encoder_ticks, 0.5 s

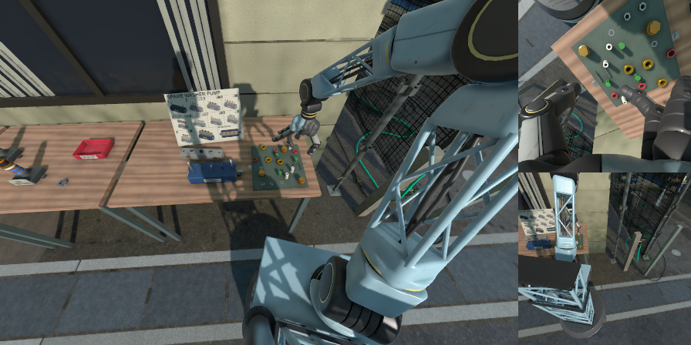R joints 10 22 32 113 -15 49 -41, 611 165 1026, 0 0 -100, 32 95 0, 69, tips 0 -54 176, 30 121 160, 0 38 178, -30 121 160. Torso joints 486. Base. Camera 11 220 1627, 56 13 -82, 23 -97 0
2156,2300,2409,3334,1874,2607,1585,69,0,-54,176,30,121,160,0,38,178,-30,121,160,486,0,0,2048

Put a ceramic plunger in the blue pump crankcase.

2108,2341,2357,3361,1857,2538,1727,37,0,-34,176,30,125,157,0,25,178,-30,125,157,486,0,0,2048
